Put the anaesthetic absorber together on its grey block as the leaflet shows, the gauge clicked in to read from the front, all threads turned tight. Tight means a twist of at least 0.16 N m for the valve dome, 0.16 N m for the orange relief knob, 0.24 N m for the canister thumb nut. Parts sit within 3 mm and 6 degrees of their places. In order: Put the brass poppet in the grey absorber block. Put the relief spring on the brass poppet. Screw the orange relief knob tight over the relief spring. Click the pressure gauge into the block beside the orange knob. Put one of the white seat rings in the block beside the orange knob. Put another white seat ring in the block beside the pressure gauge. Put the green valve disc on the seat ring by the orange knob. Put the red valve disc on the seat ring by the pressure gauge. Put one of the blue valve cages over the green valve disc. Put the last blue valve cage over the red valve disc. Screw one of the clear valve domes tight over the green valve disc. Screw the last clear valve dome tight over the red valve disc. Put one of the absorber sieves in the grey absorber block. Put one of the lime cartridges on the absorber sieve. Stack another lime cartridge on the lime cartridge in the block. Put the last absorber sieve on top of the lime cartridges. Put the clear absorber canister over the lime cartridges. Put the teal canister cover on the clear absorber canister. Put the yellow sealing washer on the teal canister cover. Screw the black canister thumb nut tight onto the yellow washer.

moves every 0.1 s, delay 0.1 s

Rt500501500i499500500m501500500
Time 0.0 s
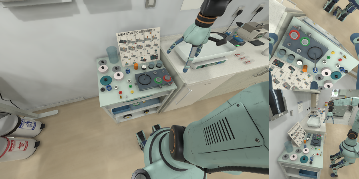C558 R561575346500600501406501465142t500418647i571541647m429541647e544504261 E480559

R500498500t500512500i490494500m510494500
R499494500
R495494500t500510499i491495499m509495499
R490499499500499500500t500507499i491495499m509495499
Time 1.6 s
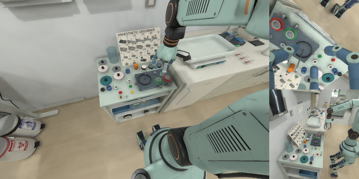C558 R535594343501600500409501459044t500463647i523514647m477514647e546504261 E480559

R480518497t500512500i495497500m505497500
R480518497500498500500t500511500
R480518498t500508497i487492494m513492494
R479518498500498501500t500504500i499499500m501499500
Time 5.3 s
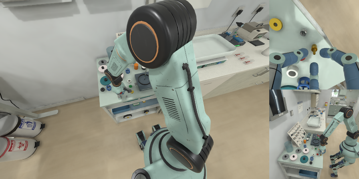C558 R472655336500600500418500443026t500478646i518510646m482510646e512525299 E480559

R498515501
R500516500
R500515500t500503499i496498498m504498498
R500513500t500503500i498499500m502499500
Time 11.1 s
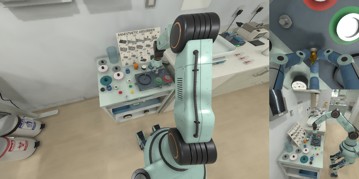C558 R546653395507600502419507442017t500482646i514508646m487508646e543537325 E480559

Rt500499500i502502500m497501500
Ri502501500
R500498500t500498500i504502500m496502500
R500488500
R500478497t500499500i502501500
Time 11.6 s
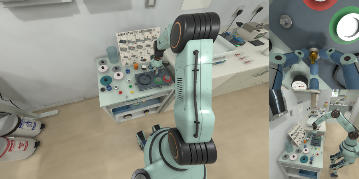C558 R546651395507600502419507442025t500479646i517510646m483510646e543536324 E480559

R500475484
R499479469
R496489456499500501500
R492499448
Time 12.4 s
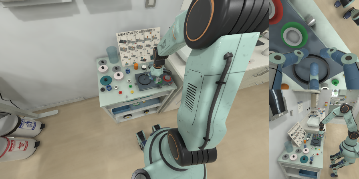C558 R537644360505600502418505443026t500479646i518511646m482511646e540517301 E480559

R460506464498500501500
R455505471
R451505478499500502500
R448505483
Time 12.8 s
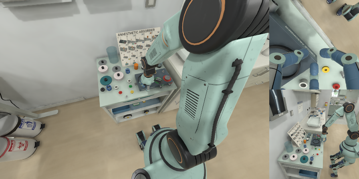C558 R518647346504600501418504443026t500479646i518511646m482511646e534515296 E480559

R446505486499500502500
R446506487
R446506488499500502500
R450507489
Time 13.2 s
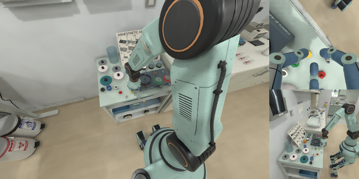C558 R494649339502600500418502443026t500479646i518511646m482511646e524518296 E480559

R465512492499500502500
R480517496
R492512499
hold
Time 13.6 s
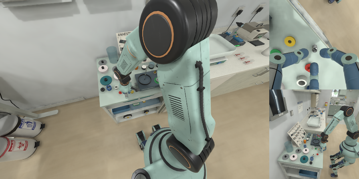C558 R484655337501600500418500443026t500479646i518511646m482511646e518522299 E480559

R500500500
hold
R500501500
R500506500
R499512500
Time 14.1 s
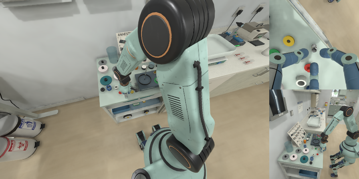C558 R484655337500600500418500443026t500479646i518511646m482511646e517523300 E480559

R499516501
R499517500
R500516500
R500513500
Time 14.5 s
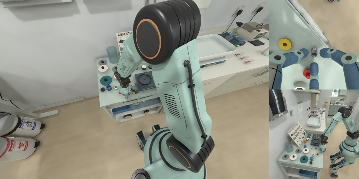C558 R483662337500600499418500443026t500479646i518511646m482511646e514527303 E480559

R500508500
hold
hold
Rt500504500i496498500m504498500
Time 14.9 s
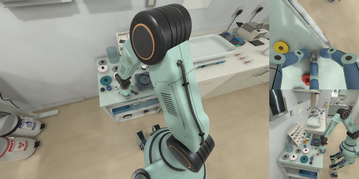C558 R483665337500600499418500443026t500479646i518511646m482511646e513528305 E480559

hold
Rt500504500i496497500m504498500
Rt500504500i496497500m504498500
Rt500504500i496497500m504498500
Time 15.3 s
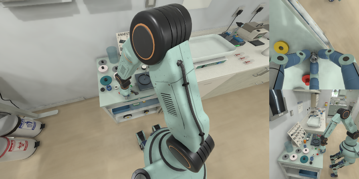C558 R483665337500600499418500443016t500484646i514508647m486508646e513528305 E480559

Rt500504500i496498500m504497500
Rt500504500i495497500m504497500
Rt500501499i497498498m502498498
Rt500504497i493496495m506496496
Rt500508496i489494493m510494494
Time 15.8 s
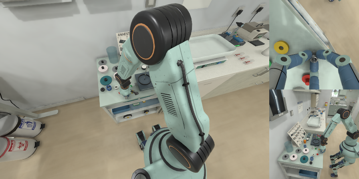C558 R483665337500600499418500443011t500486647i511506647m488507647e513528305 E480559

Rt500509496m510495494
Ri491494495
hold
Ri491493495
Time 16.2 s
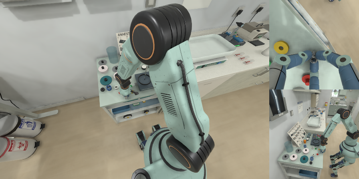C558 R483665337500600499418500443009t500487646i510506646m489507646e513528305 E480559

Rm509494495
R501498500
R504488501
R510477503
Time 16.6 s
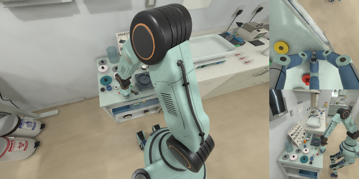C558 R484664337500600499418500443009t500487646i510506646m489507646e515526303 E480559

R527475510
R545479516500500499500
R554483519500500498500
R555484520
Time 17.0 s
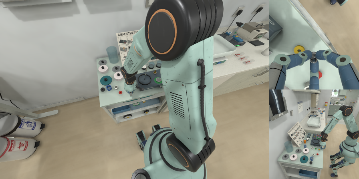C558 R498654342501600500418500443009t500487646i510506646m489507646e526520300 E480559

R555484521500500498500
R555483523499500497500
R552483528
R549484532500500497500
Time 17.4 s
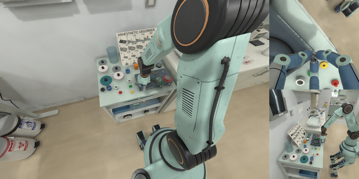C558 R522647352503600499418502443009t500487646i510506646m489507646e536517300 E480559

R545484538
R539483545500500497500i492493495m508494496
R529484551
R520486556500500498500
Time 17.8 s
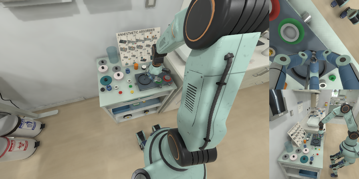C558 R541639370506600498418504443009t500487646i510506646m489506646e542521307 E480559

R514491558500500498500
R510497554
R506510534501500499500
R502521513501500499500
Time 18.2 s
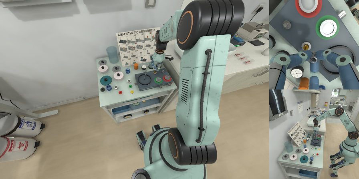C558 R547636393507600498418505443009t500487646i510506646m489506646e544532320 E480559

R500516502
hold
hold
hold
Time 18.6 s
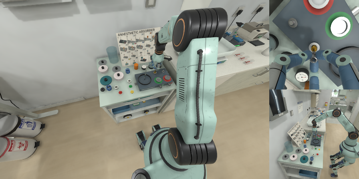C558 R547641394508600498418506443009t500487646i510506646m489506646e543534322 E480559

R500503499500500499500
R501506499500500498500
R501508500
R500509500
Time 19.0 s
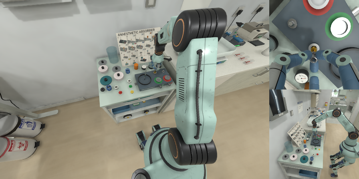C558 R547643394510599498418507443009t500487646i510506646m489506646e543534322 E480559

R500509500
R500510500
R500512500i492493495m506494497
R500511500
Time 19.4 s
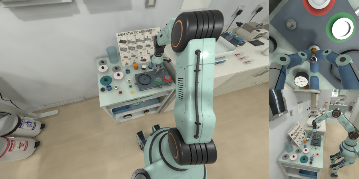C558 R548646394510599498418507443009t500486647i511505646m491506645e543536324 E480559

R500508500t500510495m503494498
hold
Rm505493496
hold
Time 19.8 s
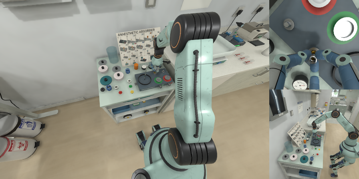C558 R547649394510599498418507443009t500486647i511505646m490507646e543537324 E480559

hold
R500500500
Rt500505498i496497498m502496498
Rt500499500i499500500m500500501
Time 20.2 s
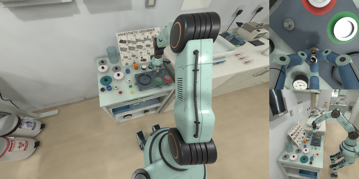C558 R547649394510599498418507443009t500485647i511505646m490506646e543537324 E480559

Rt500498500i502501500m498501500
Rt500496500i504502500m497502500
Ri504502499m497502499
Ri504502500m496502500
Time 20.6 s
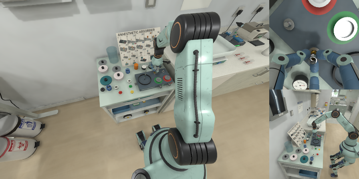C558 R547649394510599498418507443016t500482647i513507646m487508646e543537324 E480559

hold
Ri502502501
R499494500t500489500i511507501m489506501
R498483501t500484499i515509500m485508500
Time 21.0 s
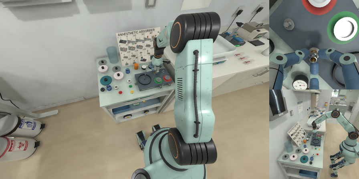C558 R547649394510599498418507443022t500480647i516509646m484510646e543536324 E480559

R489480507500499500500t500487500i512507500
R472486517500497502500t500494500m493504500
R458495526500496503500
R454501529500496503500i501501500
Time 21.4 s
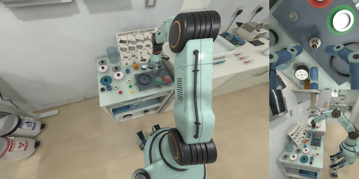C558 R539642399508600499420506440053t500465647i530517646m470517647e539539326 E480559

R453504529500496503500
R452504529501496504500
R452504529501496504500
R454505528501496504500
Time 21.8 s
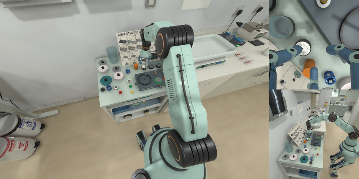C558 R518643412504600499424502436054t500465647i530517646m470517647e531554334 E480559

R464509523501497503500
R477515515501498502500
R489515507
hold
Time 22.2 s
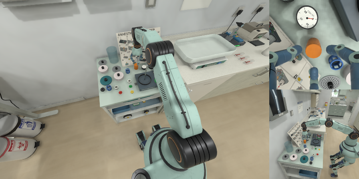C558 R504648420501600499426500432054t500465647i530517646m470517647e526568339 E480559

hold
hold
hold
R500507500
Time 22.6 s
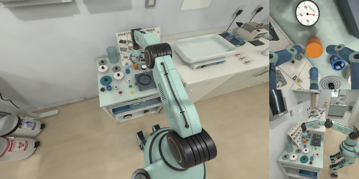C558 R504649421500600500426500432054t500465647i530517646m470517647e526568339 E480559

R500513500
R500516500
R500516500t500504500i496498500m504498500
R500516499t500508498i491495497m510494497
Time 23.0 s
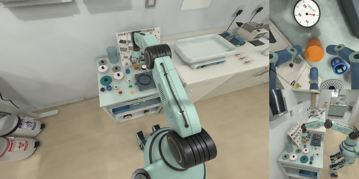C558 R504654421500600500426500433053t500465647i530517646m470517647e526571340 E480559

R500513499t500503500i497498500m503498500
R500508500t500509498i490494497m510494497
Rt500498501i502501502m497502502
Rm497502501
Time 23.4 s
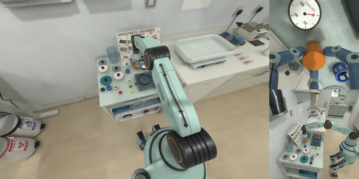C558 R504659421500600500426500432038t500472646i524514645m477513646e525572340 E480559

Rt500504499i496497499m505497499
Rt500518493i479488490m522487490
Rt500528487i467481479m533481479
Rt500530484i465480475m535480474
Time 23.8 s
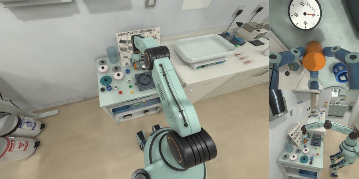C558 R504659421500600500426500433036t500474646i522513646m478513646e525572340 E480559

Ri466480476
Rm535481475
hold
Rt500528485
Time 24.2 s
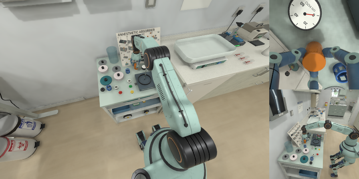C558 R504659421500600500426500432034t500475645i522513645m478512645e525572340 E480559

hold
R500498500
R501488500
R504478498500499500500
R515470491500495500500
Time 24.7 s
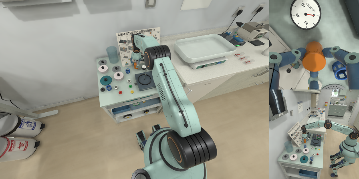C558 R505654420500600500427500432034t500475645i522513645m478512645e526569339 E480559

R527468483500490500500
R537472477500487500500
R544478473499485500500
R545481472499484500500
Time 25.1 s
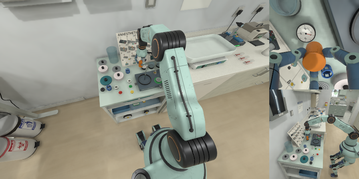C558 R520642411500600500440500420034t500475645i522513645m478512645e534548331 E480559

R546481472499484500500
R545482473499484500500
R544485474500485500500
R536498478500488500500
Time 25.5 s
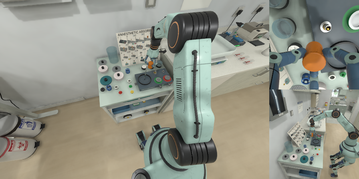C558 R540635399500600501461501408034t500475645i522513645m478512645e543533321 E480559

R526514484499491500500i467479476m535481475
R514523492499495499500
R504523498
R500514500
